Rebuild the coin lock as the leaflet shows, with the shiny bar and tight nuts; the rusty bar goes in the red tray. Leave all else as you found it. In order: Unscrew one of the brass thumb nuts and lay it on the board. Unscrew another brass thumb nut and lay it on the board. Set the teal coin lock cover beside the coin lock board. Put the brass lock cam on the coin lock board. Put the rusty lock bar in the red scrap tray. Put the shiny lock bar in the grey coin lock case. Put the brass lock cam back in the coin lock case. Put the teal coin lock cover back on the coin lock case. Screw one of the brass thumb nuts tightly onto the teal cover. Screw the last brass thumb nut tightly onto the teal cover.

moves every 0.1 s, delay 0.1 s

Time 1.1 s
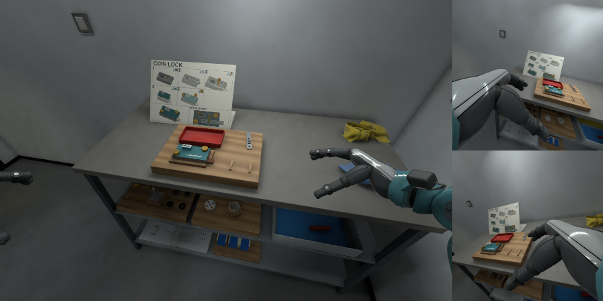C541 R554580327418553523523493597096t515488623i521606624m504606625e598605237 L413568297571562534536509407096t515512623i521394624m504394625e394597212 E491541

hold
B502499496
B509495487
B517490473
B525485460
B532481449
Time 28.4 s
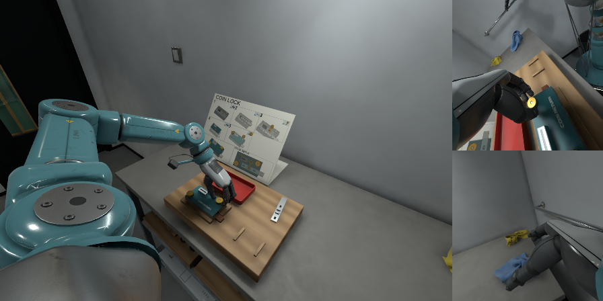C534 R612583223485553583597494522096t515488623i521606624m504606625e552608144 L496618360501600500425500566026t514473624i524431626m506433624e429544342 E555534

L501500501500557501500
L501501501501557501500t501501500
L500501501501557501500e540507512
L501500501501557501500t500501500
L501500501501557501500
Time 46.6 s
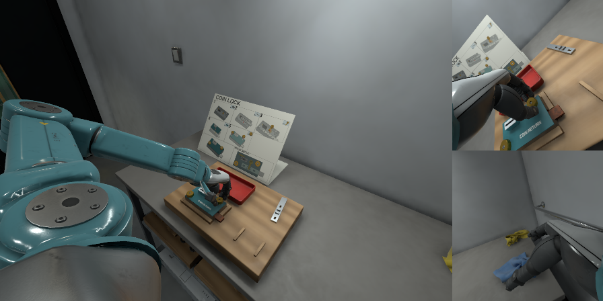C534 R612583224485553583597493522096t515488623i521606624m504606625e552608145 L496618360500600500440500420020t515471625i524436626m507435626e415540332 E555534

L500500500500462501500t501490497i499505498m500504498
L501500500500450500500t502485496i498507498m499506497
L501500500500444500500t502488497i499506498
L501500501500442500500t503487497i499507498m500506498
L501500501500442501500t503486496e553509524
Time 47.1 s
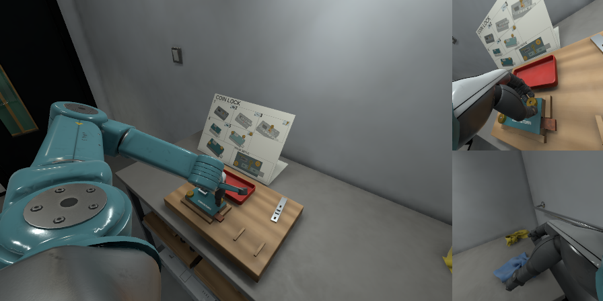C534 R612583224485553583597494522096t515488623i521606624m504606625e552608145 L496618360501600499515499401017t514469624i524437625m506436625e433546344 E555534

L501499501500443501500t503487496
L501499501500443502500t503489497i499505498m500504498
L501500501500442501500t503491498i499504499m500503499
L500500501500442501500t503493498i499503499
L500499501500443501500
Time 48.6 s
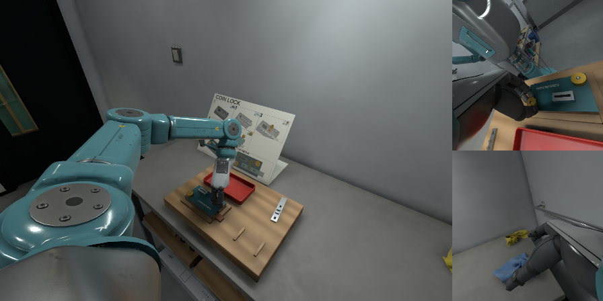C534 R612583223484553583597494522096t515488623i521606624m504606625e552608144 L496618360499600500489500599018t515469624i524437625m506436625e440549347 E555534

L499499500500442499500t503485495i498508498m500507497
L499499500500442499500
L499499500500442499500t503485496
L499500500500444499500
L499500500500454499500
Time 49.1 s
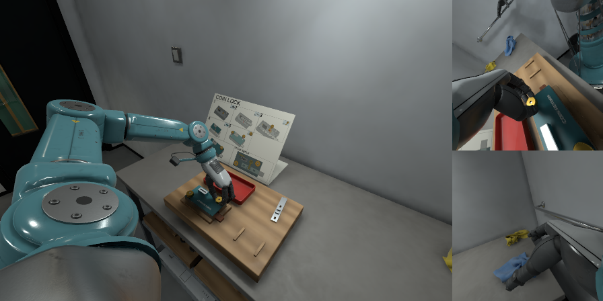C534 R612583223484553583597494522096t515488623i521606624m504606625e552608144 L496618360499600500409499541017t516469624i524437625m506437625e420540336 E555534

L499499500501463499500t501486496m499506498
L500500501501467499500t501489496i499506498m500505498
L500499500501475499500t501492498i499505499m500503499e498482496
L501497500500487499500t501493498
L501496500t501490497i499507498m500504498
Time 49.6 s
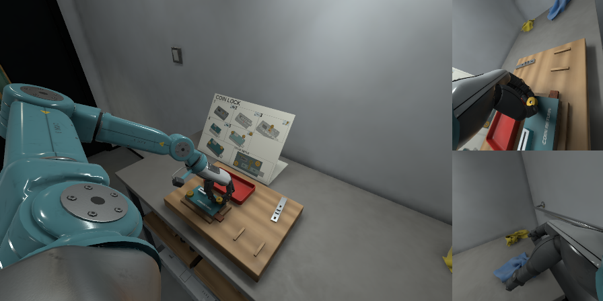C534 R612583224485553583597493522096t515488623i521606624m504606625e551608145 L495618360499600500401499484018t516469624i524436625m506436625e417532333 E555534

L500494500
L500494500m500504499
L500494500t501489497m500504499
L500496500t501486496i499508497m500505498
Lt501487496i499507498
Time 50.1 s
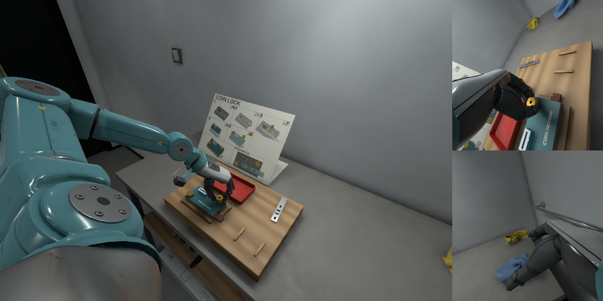C534 R612583224484553583597494522096t515488623i521606624m504606625e551608145 L496615360500600500402500482017t516469624i524437625m506437625e416531332 E555534

L500499500t501488497
Lt501487496
hold
L501499500t502486496i498508498m500506498
L508496498500503500500t502484495i498509497m499507498
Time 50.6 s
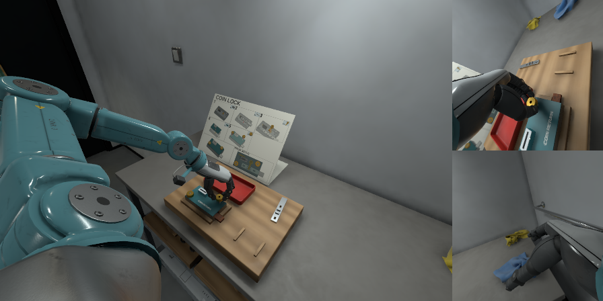C534 R612583224484553583597494522096t515488623i521606624m504606625e551608145 L496615360500600500402500482017t515469624i524437625m506437624e416531332 E555534

L517493495500506500500
L530494492500512500500i499510497
L542498488500516500500t502483495m500507497
L547502487500518500500
L545505488500517500500
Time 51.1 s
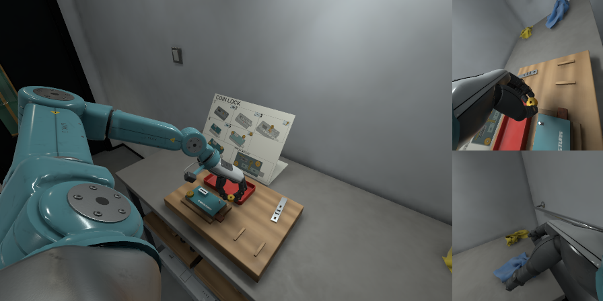C534 R613583224485553583597494522096t515488623i521606624m504606625e551608145 L510613356500600500400500501016t515468624i524437625m506437625e424540339 E555534

L532514491500513499500
L517524495500507499500
L506526498
L501522499
L500516500
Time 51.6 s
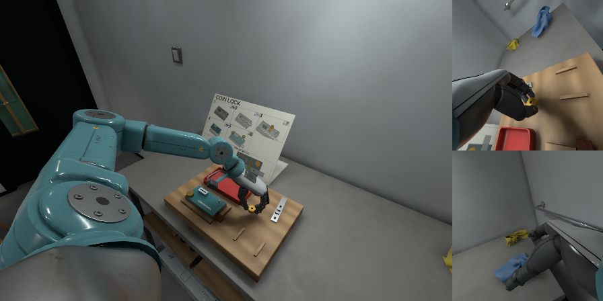C534 R612583224485553583597494522096t515488623i521606624m504606625e551608145 L522622353500600500401500517016t515468624i524437625m506437625e433550343 E555534

L500510500
L500505500
hold
hold
Lt501487496i498508498m500505498
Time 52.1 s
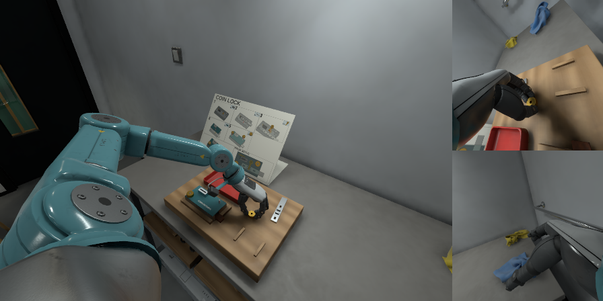C534 R613583224485553583597493522096t515488623i521606624m504606625e551608145 L522626353500600500401500517016t515468624i524437625m506437625e434551344 E555534

Lt501495499i499503499m500502499
Lt500501500i500499500m500499500
L500498500t500501500m500499500
L500488500t500502500i500498500m500498500
L499477500500501500500t500502500i500498500m500498500
